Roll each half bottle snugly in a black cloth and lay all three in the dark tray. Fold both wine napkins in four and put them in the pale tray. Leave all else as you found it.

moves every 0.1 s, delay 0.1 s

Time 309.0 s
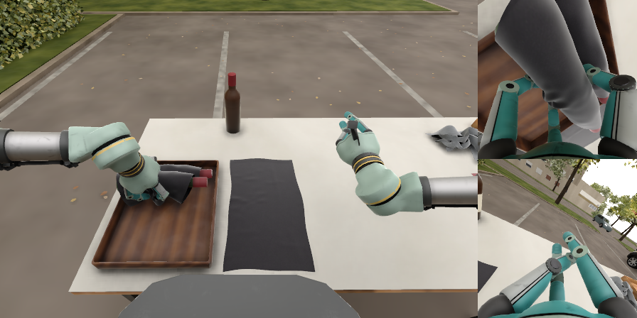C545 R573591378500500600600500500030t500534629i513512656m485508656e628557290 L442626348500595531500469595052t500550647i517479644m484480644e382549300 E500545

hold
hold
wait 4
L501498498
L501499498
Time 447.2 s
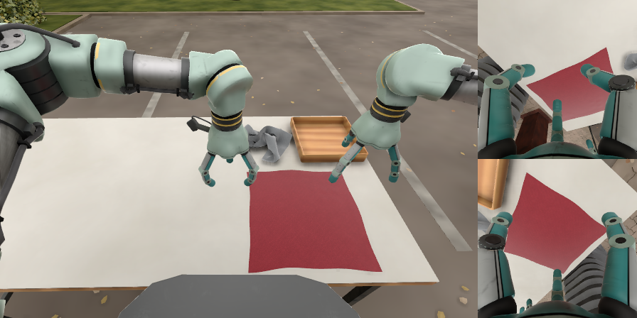C545 R575601348500600500500500400142t500418647i571541647m429541647e622540295 L497603342500600499496501600098t500558647i549472647m451471647e430531323 E500545

L515515498501491500500t500524500i519489500m481489500
L517517497501490500500t500515500i515492499m486492499
L517518497500490500500
L518518497500490500500t500502499
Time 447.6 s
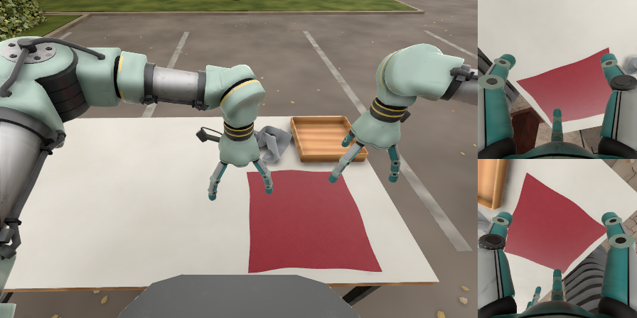C545 R575601348500600500500500400142t500418647i571541647m429541646e623540295 L503610342500600500484500599142t500581647i570460647m430459647e436536325 E500545

L517517497500490499500
L517517496501491499500
L517517497501491500500
L518518496500490500500
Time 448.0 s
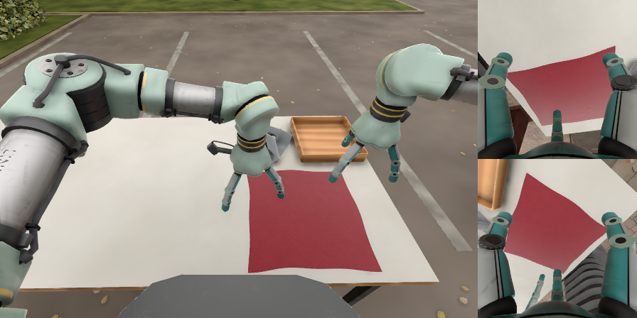C545 R575601348500600500500500400142t500418647i571541647m429541647e622540295 L510616341500600500472500596142t500582646i571459647m429459647e442541326 E500545

L518518496500490500500
L519518496500490500500
L519517496501491500500
L518518496500491500500
